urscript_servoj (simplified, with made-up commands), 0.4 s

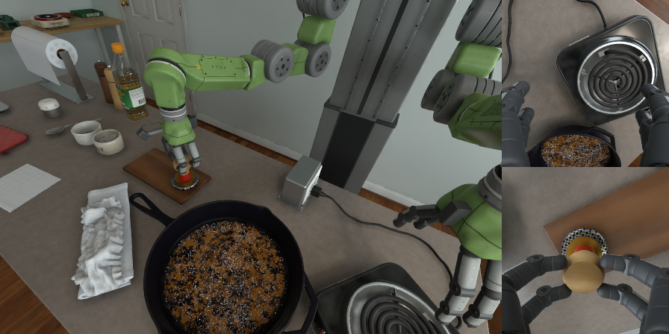R joints 19 0 82 19 135 127 -131, 536 -350 82, 0 0 -100, -38 -92 0, 33, tips 19 -26 130, 18 23 130, -18 21 130, -18 -24 130. L joints 2 11 81 25 110 159 -44, 568 215 190, 0 0 -100, 89 46 0, 126, tips 18 74 147, 18 -74 147, -18 -74 147, -18 74 147. Torso joints 787. Base. Camera 871 50 523, -66 -36 -67, -52 85 6
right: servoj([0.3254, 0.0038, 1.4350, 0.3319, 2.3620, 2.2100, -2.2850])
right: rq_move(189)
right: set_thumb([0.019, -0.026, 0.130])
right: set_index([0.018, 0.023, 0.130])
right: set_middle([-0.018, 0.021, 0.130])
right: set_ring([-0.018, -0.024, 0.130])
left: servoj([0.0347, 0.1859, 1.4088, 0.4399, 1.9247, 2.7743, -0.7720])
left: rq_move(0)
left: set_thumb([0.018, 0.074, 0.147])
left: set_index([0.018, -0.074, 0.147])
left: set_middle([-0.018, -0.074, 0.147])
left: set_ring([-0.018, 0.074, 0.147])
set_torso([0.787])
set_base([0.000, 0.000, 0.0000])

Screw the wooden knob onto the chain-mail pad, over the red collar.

right: servoj([0.3252, 0.0228, 1.2914, 0.4681, 2.3401, 2.2367, -1.4352])
right: rq_move(219)
right: set_thumb([0.019, -0.007, 0.121])
right: set_index([0.018, -0.004, 0.113])
right: set_middle([-0.018, -0.005, 0.113])
right: set_ring([-0.018, 0.005, 0.112])
left: servoj([0.0310, 0.2059, 1.3906, 0.4347, 1.9252, 2.7719, -0.7668])
set_torso([0.786])
set_base([0.000, 0.000, 0.0001])
